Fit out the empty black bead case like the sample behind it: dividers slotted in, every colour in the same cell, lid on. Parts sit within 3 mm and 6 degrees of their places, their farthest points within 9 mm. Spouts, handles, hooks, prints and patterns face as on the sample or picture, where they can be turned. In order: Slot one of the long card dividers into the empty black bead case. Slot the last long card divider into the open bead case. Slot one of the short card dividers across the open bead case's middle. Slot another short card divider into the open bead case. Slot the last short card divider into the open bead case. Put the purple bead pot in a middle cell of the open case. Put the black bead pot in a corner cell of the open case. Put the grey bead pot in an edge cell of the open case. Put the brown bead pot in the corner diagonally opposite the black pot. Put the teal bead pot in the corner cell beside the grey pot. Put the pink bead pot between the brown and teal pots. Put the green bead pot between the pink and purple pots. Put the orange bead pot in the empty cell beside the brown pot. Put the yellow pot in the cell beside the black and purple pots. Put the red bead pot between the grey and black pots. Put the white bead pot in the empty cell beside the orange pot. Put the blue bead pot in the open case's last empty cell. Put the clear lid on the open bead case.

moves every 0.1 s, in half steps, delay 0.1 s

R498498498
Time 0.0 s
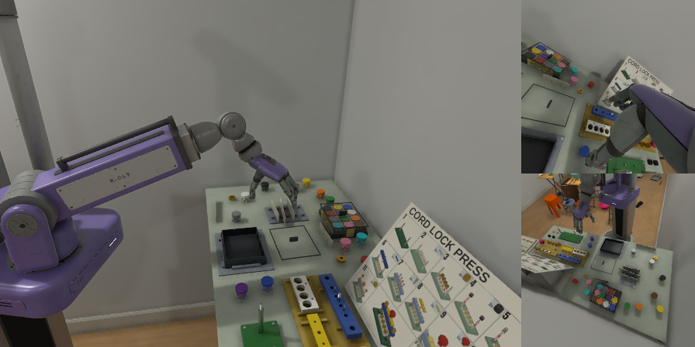C525 R511616461500600500599500487093t515490622i521603619m504605623r487605619l472601598e460573452

hold
Ri501500500r500493502l500498501
Ri502500500m501500500r500464501l501481507
Rm502500500r501442485l504457503
Ri502500500m502500500r503438464l509439482
Rr504460461l509450468
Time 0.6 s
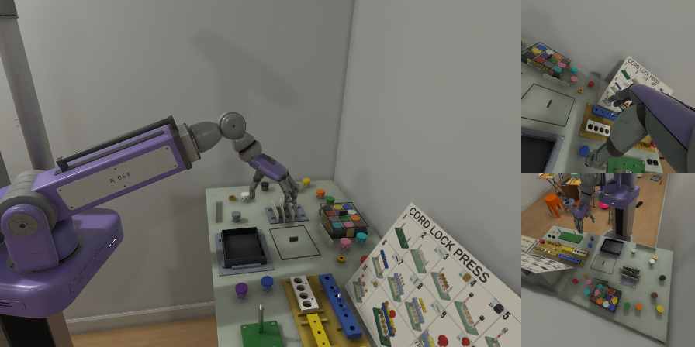C525 R511616461500600500599500487093t515490622i523603619m505605623r487572621l473583605e460573452

Rr503483471l507473470
Rr501495487l503492483
Rr500498494
Rt500504500i500497501m500496500r500499497l501499497
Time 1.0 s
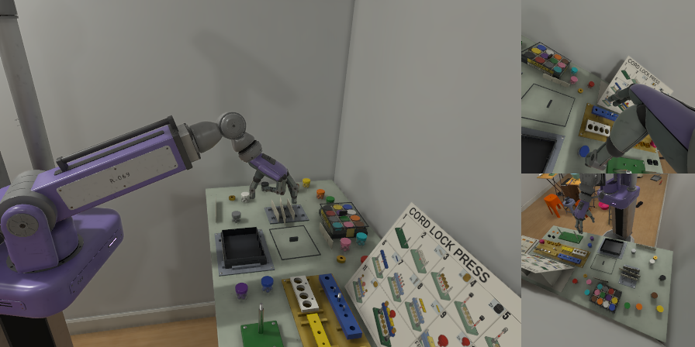C525 R511616461500600500599500487093t515490622i524603619m506605623r491532581l481533574e460573452

Rt500507500i500494502m500493500
R498496498t500510500i500491503m500490500l501500499
Rt500511500i500492502m500489500
Rt500511500i500491502m500489500
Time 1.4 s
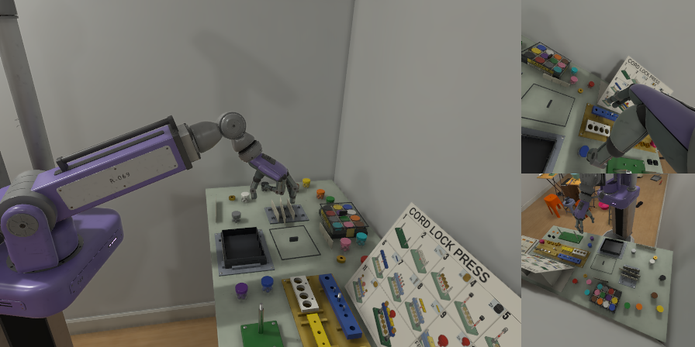C525 R511616461500600500599500487087t515497622i524598621m506599623r491531578l481532571e460573452

Rt500512500i500491501m500489500
Rt500510500i500489501m500489500
Rt500508500i500489500m500488500
Rt500506500i500489500m500488500
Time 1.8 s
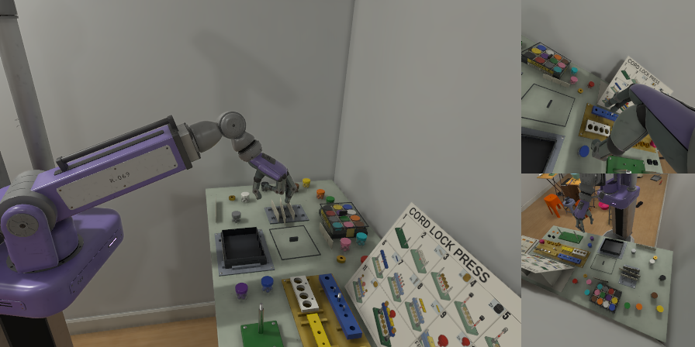C525 R511616461500600500599500487061t515510622i524586623m506585623r491531578l481532571e460572452

Rt500505500i500489500m500488500
Rt500505500i500489500m500489500
Rt500506500i500489500m500489500
Rt500507500i500491500m500494500
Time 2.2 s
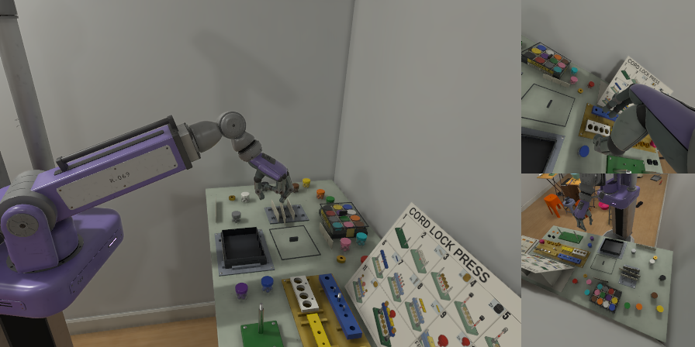C525 R511616461500600500599500487039t515517622i524573623m506570623r491531578l481532571e460572452

Rt500508500m500495500
Rt500509500i500496500
hold
Rt500506500
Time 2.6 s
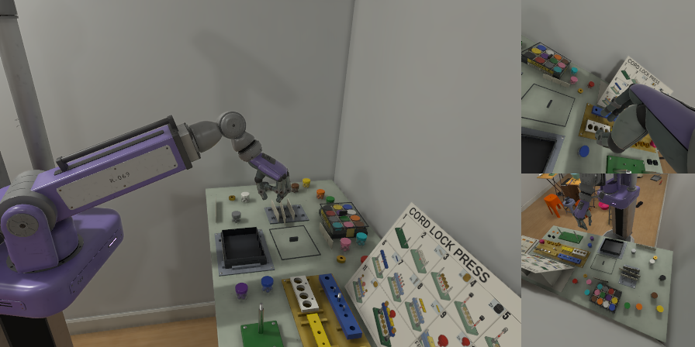C525 R511616461500600500599500487024t515524622i524564623m506563623r491531578l481532571e460572452

Rt500501500i500499500
Rt500506498i499497499m500497499r500500498l501500499
Rt500503500i499500500m501500500r500500499l501500500
Ri500501500
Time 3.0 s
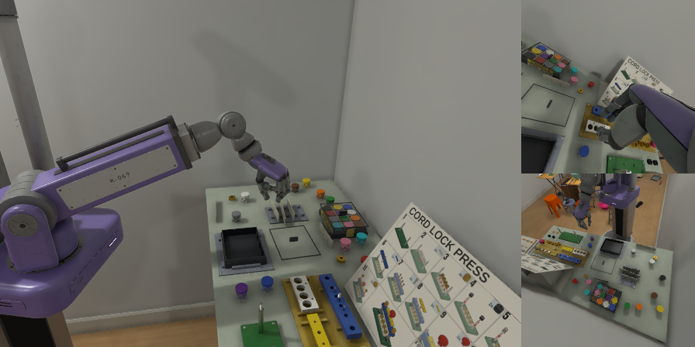C525 R511616461500600500599500487016t515531622i524561623m506562623r491531578l481532571e460572452

Rm500501500
hold
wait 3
R498498496
hold
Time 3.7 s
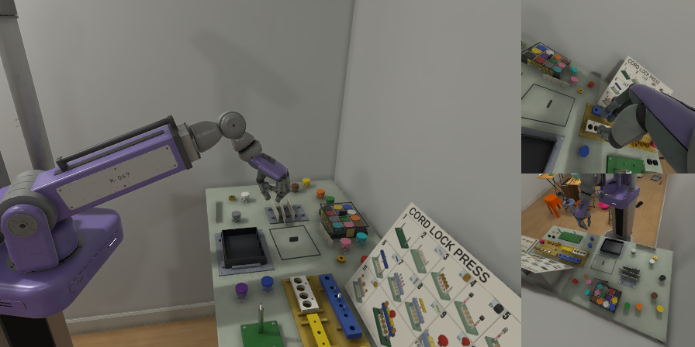C525 R511616461500600500599500487014t515533622i524562623m506562623r491531578l482532570e460572452

R498498496
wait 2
B499501500
B493505500
B483512500
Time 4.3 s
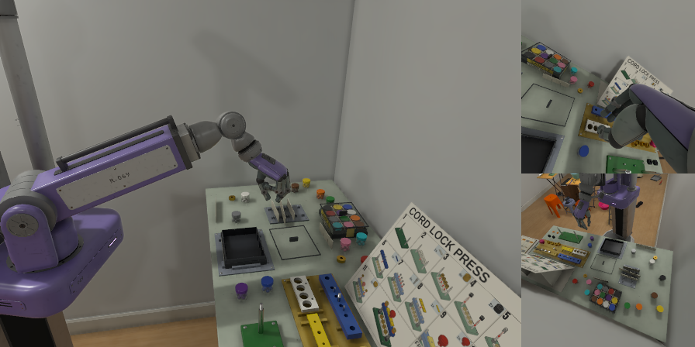C525 R511616460500600500599500487014t515533622i524562623m506562623r491531578l482532570e460572452

B472519500
B462526499
B455531499
B450535499
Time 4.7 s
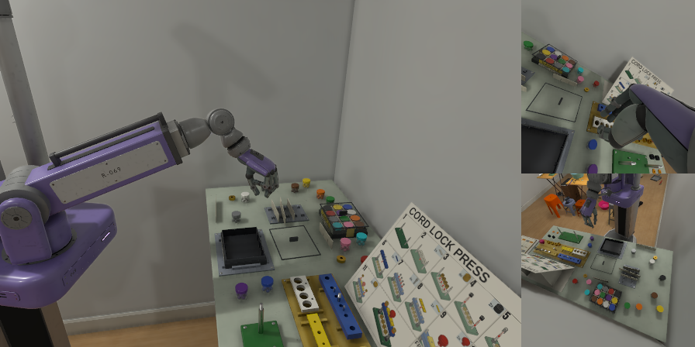C525 R501616469500600500599500487014t515533622i524562623m506562623r491531578l482532570e450572461

B449536500
B451534500
R500498496 B455531500
B461527499
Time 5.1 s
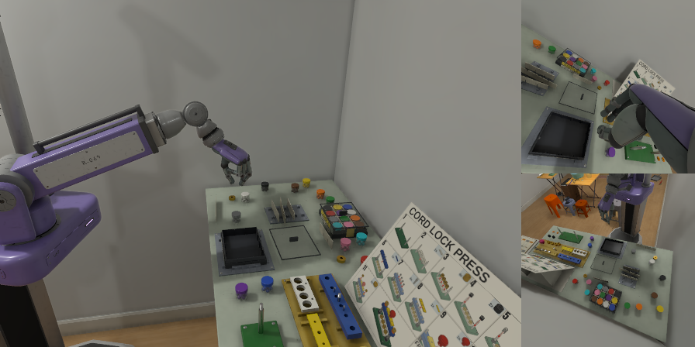C525 R482615486500600500599500487014t515533622i524562623m506562623r491531578l482532570e432572478

B471520500
B483512500
hold
hold
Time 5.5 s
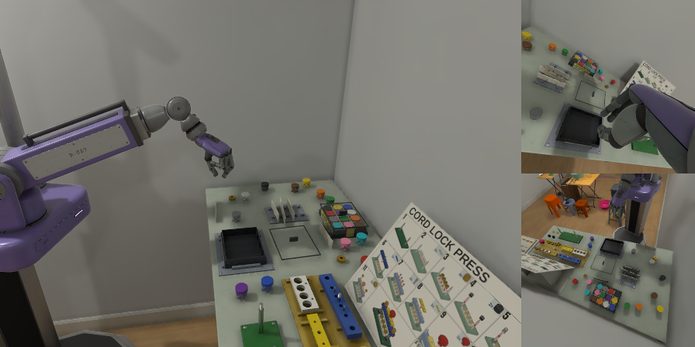C525 R470615497500600500599500486014t515533622i524562623m506562623r491531578l482532570e420572488

hold
hold
hold
hold
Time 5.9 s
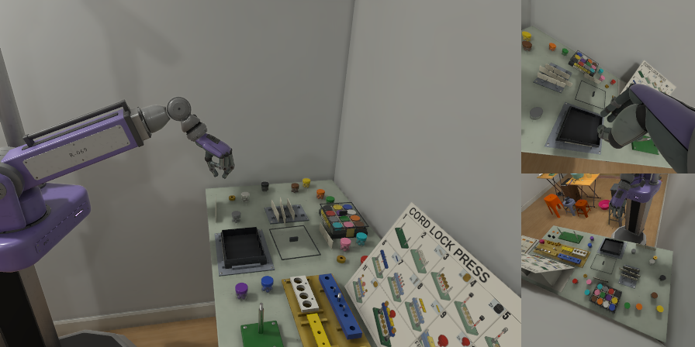C525 R471615496500600500599500486014t515533622i524562623m506562623r491531578l482532570e420572488

hold
R497512512500498500500
R495526528500496500500
R493544546500494500500
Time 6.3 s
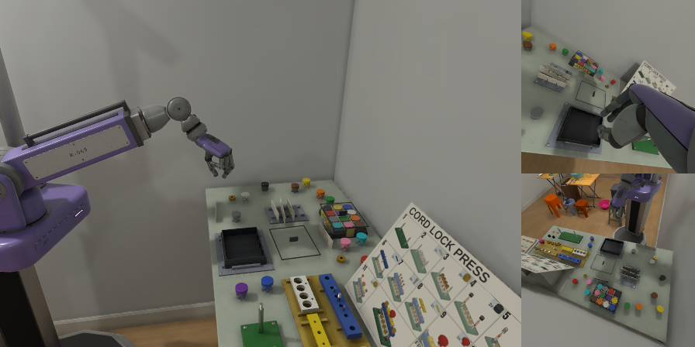C525 R471616497500600500599500486014t515533622i524562623m506562623r491531578l482532570e420573489

R492558557500492500500
R489568569500490500500
R486570575502490500500
R484570575502490498500
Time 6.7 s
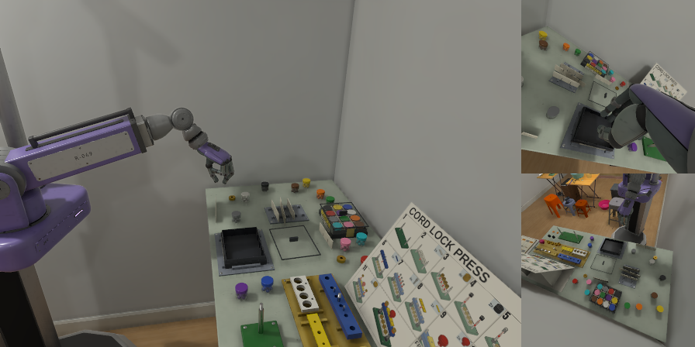C525 R469628509500600499600500492014t515533622i524562623m506562623r491531578l482532570e419582497

R485570573502490498500
R482572575502488500500
R480572574502488500500
R478572574500490500500
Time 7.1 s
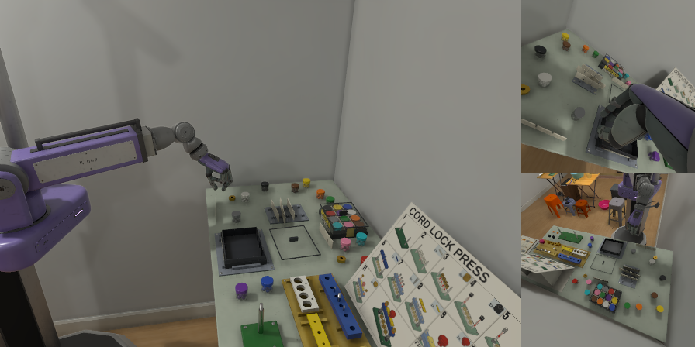C525 R466643525500600500600500500014t515533622i524562623m506562623r491531578l482532570e417594509

R477570572500490500500
R477566570502490500500
R478560562502490500500
R481546548
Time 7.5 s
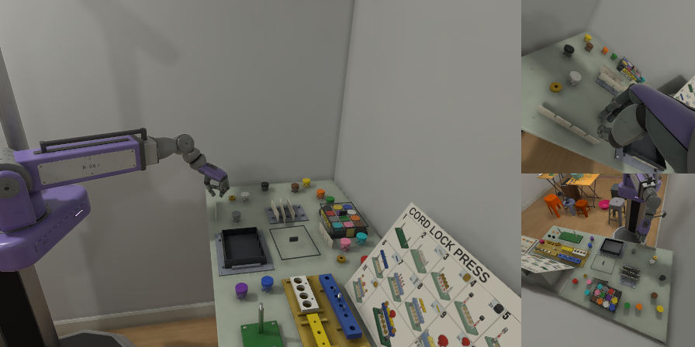C525 R462658541500600499600500507014t515533622i524562623m506562623r491531578l482532570e414607520

R487532533502496500500
R492514515
R498502504
hold
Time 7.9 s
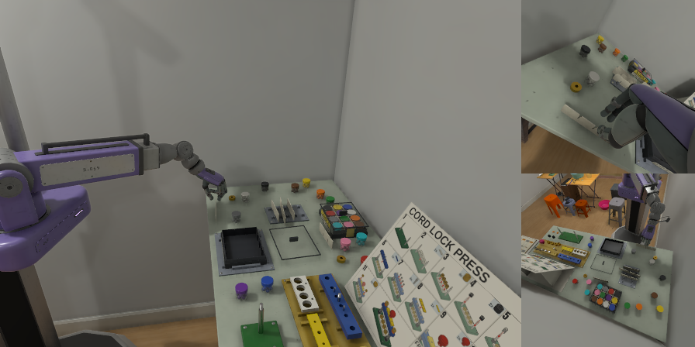C525 R459666549500600500599500510014t515533622i524562623m506562623r491531578l482532570e412613525

hold
R498518498500498500500
R498536498
R500544496
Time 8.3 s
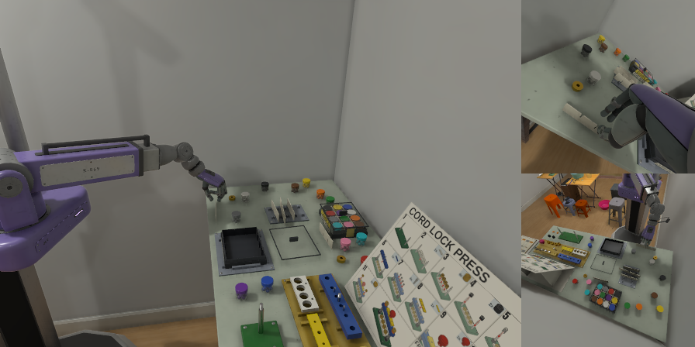C525 R459669549500600500599500511014t515533622i524562623m506562623r491531578l482532570e412614525

R500540498
R498526498
hold
hold
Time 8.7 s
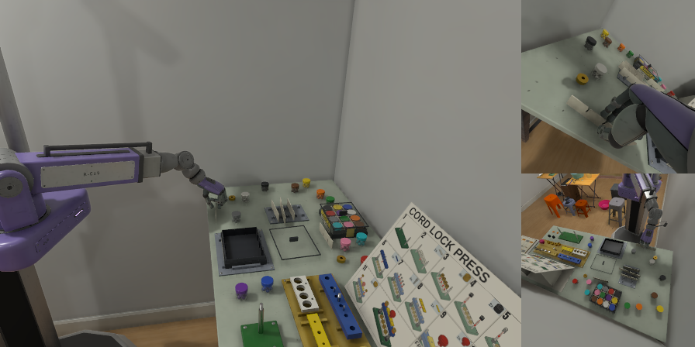C525 R459676549500600500599500511014t515533622i524562623m506562623r491531578l482532570e413620525

hold
Rt500505499i500499500m500497500
Rt500506499i500497499m500496500
Rm500496500
Rt500504500i500498500m500495500
Rt500503500m500495500
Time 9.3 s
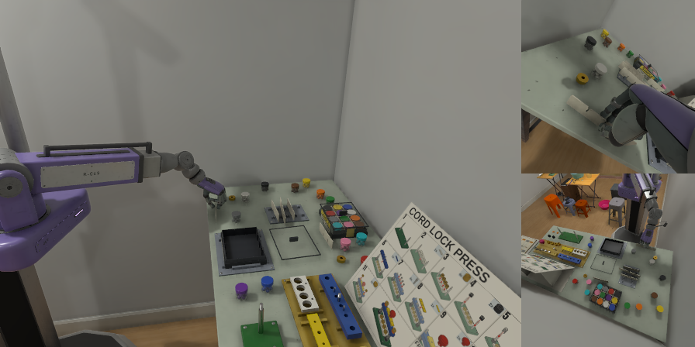C525 R459676549500600500599500511006t515538622i524560622m506558623r491531578l482532570e413621525

Rt499503500m500495500
Rt499504500i500499500m500496500
Rt500499500i500496499m500501500
Ri500495499
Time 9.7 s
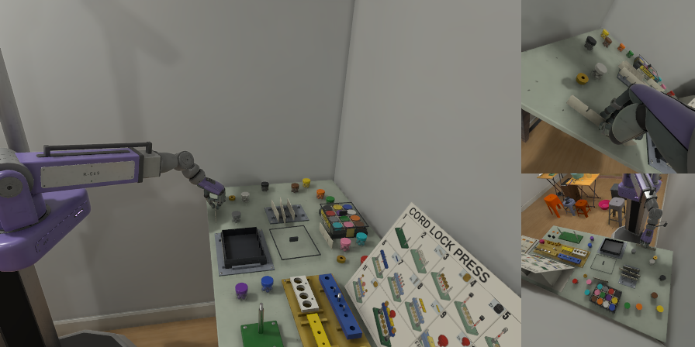C525 R459676549500600500599500511002t515540622i524560622m506554623r491531578l482532570e413620525

hold
Ri500496499
Rt500504499i500499500m500497499
Rt501511496i499496499m500494497r500499497l501500498
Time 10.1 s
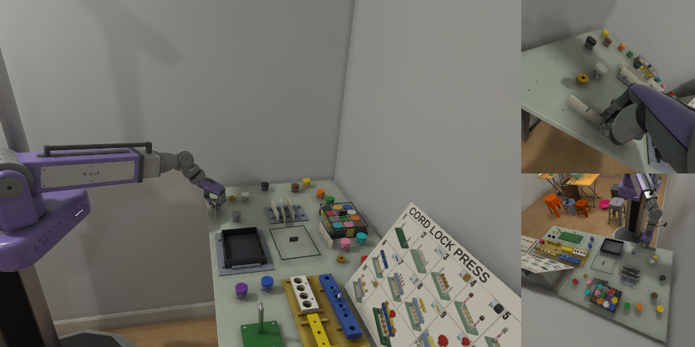C525 R459676549500600500599500511002t515539622i524555621m506556623r491531578l482532570e413621525

Rt502517493i498494498m499491496r500499496l502499496
R500488496t502517492i498492497m499491496r500499496
R503468492r500499496l502500496
R506446481t502516493i498492497r500499496l502500496
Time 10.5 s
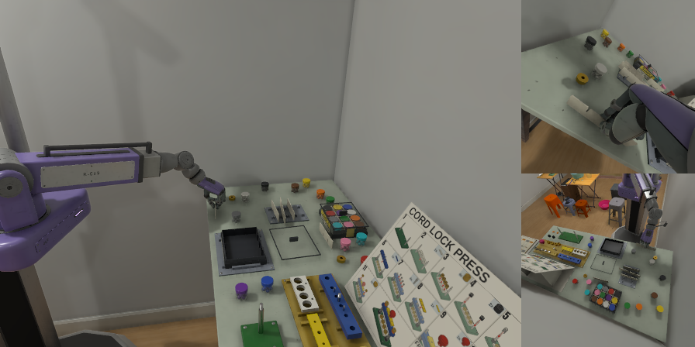C525 R459675548500600500599500511000t515541621i523554621m506553622r491530575l482531567e413620525

R514430465r500499496
R520436446500498500500r500499496l501499496
R525456432r500499496l500499496
R531474417500498500500
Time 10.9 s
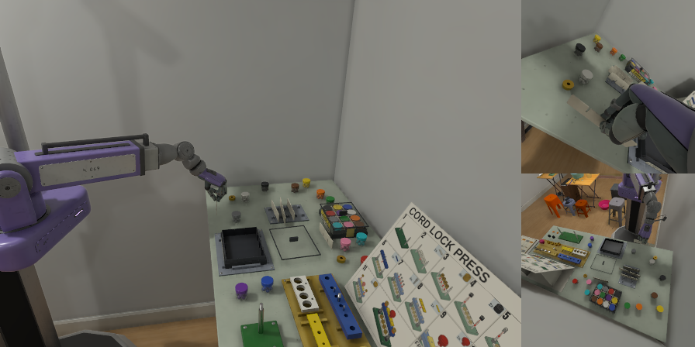C525 R462663542500600500599500512000t515541621i523554621m506553623r492529571l483531562e414610519

R536484403500496500500r500499496l501500497
R541490394r500500496
R541496390498498500500
R541500390498498500500r500500497l500501499
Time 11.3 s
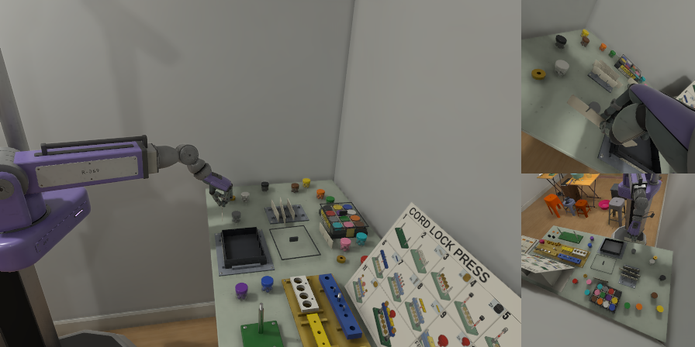C525 R469659523500600501599500514000t515541621i523554621m506553623r492528567l484530558e420607503

R539504391500496498500
R539508393
R539510397498498500500r500501497
R533512415498498500500
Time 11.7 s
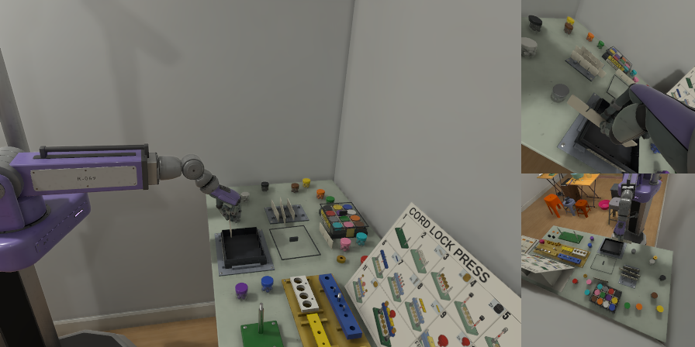C525 R477660500500600501599500517000t515541621i523554621m506553623r492528565l483531557e426608485

R522514438
R512512461
R504504482
hold
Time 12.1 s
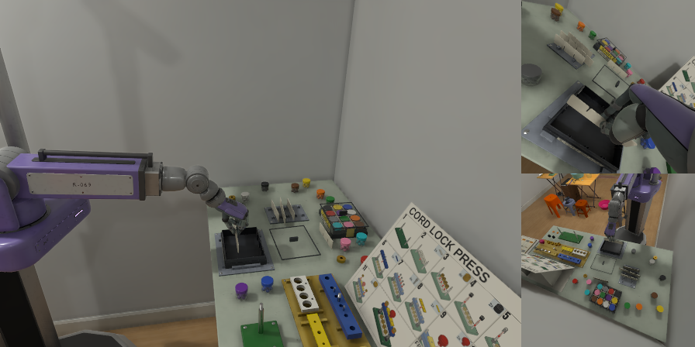C525 R483663487500600500598500518000t515541621i523554621m506553623r492529564l483531556e431610474

R498498498
hold
R498502500496498498500
R498504502490496495500
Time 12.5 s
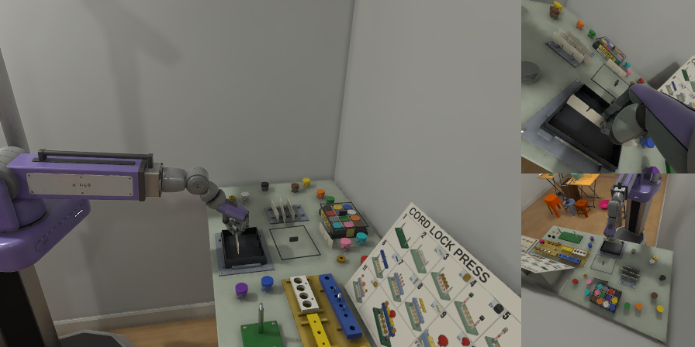C525 R483663486500600500598500518000t515541621i523554621m506553623r492529564l483531556e431610474

R498508502490496495500
R498510500
R498510498
R498508498t501515493
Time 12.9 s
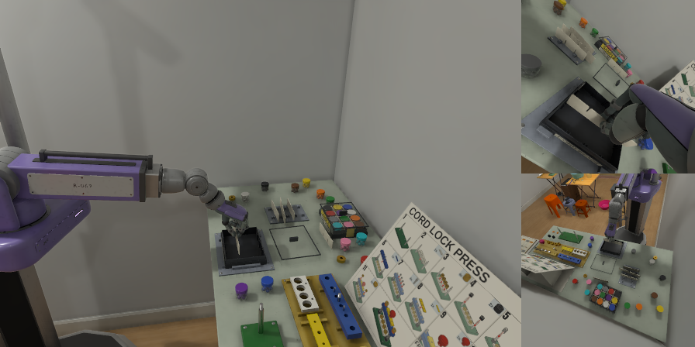C525 R483665486503600495598498520000t515541621i523554621m506553623r492529564l483531556e430612475

R498508500
R498506502
R498504502
R498506500
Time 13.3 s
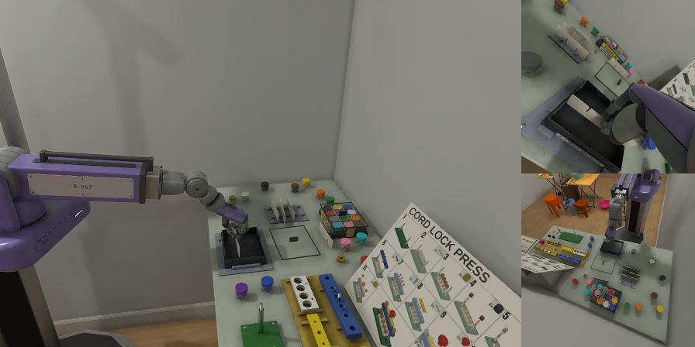C525 R483667487503600495598498520000t515541621i523554621m506553623r492529564l483531556e430614475

R498508498
R500508498
R500504498
hold
